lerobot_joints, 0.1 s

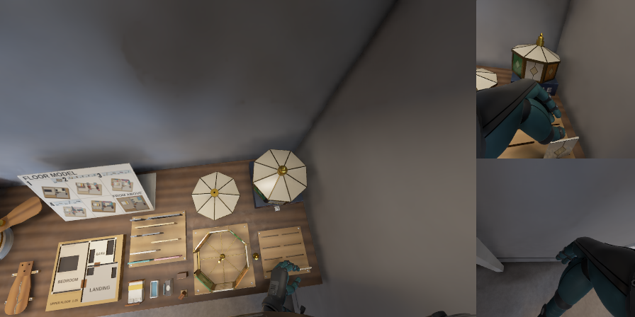R joints -36 -2 -10 36 115 21 16, -157 -222 627, 22 31 -93, -50 -78 -38, 96, tips 15 -12 123, 21 106 124, 4 106 125, -13 107 122. L joints -22 12 -78 90 102 39 -43, 55 -200 934, 0 -75 -66, -100 -1 0, 17, tips 15 -31 125, 21 -63 125, 4 -63 125, -13 -63 121. Torso joints 681. Base. Head -7 69. Camera 216 -7 1739, 36 -4 -93, -12 -99 0
{"right_j1.pos": -36.3, "right_j2.pos": -1.9, "right_j3.pos": -9.7, "right_j4.pos": 36.0, "right_j5.pos": 114.7, "right_j6.pos": 21.4, "right_j7.pos": 15.6, "right_grip.pos": 100, "right_thumb_x.pos": 15.0, "right_thumb_y.pos": -12.1, "right_thumb_z.pos": 123.1, "right_index_x.pos": 21.1, "right_index_y.pos": 105.7, "right_index_z.pos": 124.2, "right_middle_x.pos": 4.0, "right_middle_y.pos": 106.4, "right_middle_z.pos": 125.3, "right_ring_x.pos": -12.5, "right_ring_y.pos": 106.7, "right_ring_z.pos": 121.6, "left_j1.pos": -22.2, "left_j2.pos": 12.0, "left_j3.pos": -78.4, "left_j4.pos": 89.9, "left_j5.pos": 101.7, "left_j6.pos": 39.0, "left_j7.pos": -43.4, "left_grip.pos": 17, "left_thumb_x.pos": 15.2, "left_thumb_y.pos": -31.2, "left_thumb_z.pos": 124.6, "left_index_x.pos": 20.8, "left_index_y.pos": -63.1, "left_index_z.pos": 125.4, "left_middle_x.pos": 4.2, "left_middle_y.pos": -62.6, "left_middle_z.pos": 125.0, "left_ring_x.pos": -12.5, "left_ring_y.pos": -62.9, "left_ring_z.pos": 121.1, "t1.pos": 681.3, "forward.pos": 0.0, "left.pos": 0.0, "turn_left.pos": 0.0, "pan.pos": -6.8, "tilt.pos": 68.7}

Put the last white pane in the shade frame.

{"right_j1.pos": -36.3, "right_j2.pos": -1.9, "right_j3.pos": -9.7, "right_j4.pos": 36.2, "right_j5.pos": 114.9, "right_j6.pos": 21.4, "right_j7.pos": 15.4, "right_grip.pos": 100, "right_thumb_x.pos": 14.9, "right_thumb_y.pos": -12.0, "right_thumb_z.pos": 123.1, "right_index_x.pos": 21.1, "right_index_y.pos": 105.6, "right_index_z.pos": 124.3, "right_middle_x.pos": 3.9, "right_middle_y.pos": 106.3, "right_middle_z.pos": 125.3, "right_ring_x.pos": -12.6, "right_ring_y.pos": 106.7, "right_ring_z.pos": 121.6, "left_j1.pos": -21.1, "left_j2.pos": 9.4, "left_j3.pos": -78.4, "left_j4.pos": 85.2, "left_j5.pos": 100.6, "left_j6.pos": 37.9, "left_j7.pos": -40.2, "left_grip.pos": 17, "left_thumb_x.pos": 15.3, "left_thumb_y.pos": -30.9, "left_thumb_z.pos": 124.6, "left_index_x.pos": 20.5, "left_index_y.pos": -63.6, "left_index_z.pos": 125.5, "left_middle_x.pos": 4.3, "left_middle_y.pos": -62.7, "left_middle_z.pos": 125.0, "left_ring_x.pos": -12.6, "left_ring_y.pos": -62.2, "left_ring_z.pos": 121.1, "t1.pos": 681.2, "forward.pos": 0.0, "left.pos": 0.1, "turn_left.pos": 0.0, "pan.pos": -6.8, "tilt.pos": 68.7}
